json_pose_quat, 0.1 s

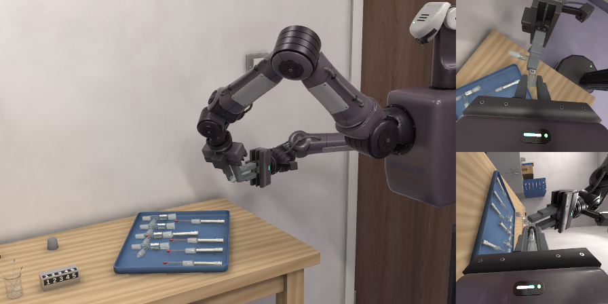R 449 371 149, -34 94 0, 0 0 100, 15. L 429 403 155, 26 -46 -85, -87 -50 0, 18. Camera -916 1177 633, 84 -47 -25, -50 -87 -3
{"right": {"position": [0.449, 0.371, 0.149], "rotation": [0.125, 0.123, -0.696, -0.696], "gripper": 0.015}, "left": {"position": [0.429, 0.403, 0.155], "rotation": [0.137, 0.833, -0.482, 0.235], "gripper": 0.018}}

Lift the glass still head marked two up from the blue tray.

{"right": {"position": [0.449, 0.372, 0.149], "rotation": [0.124, 0.123, -0.696, -0.697], "gripper": 0.000}, "left": {"position": [0.429, 0.402, 0.155], "gripper": 0.033}}
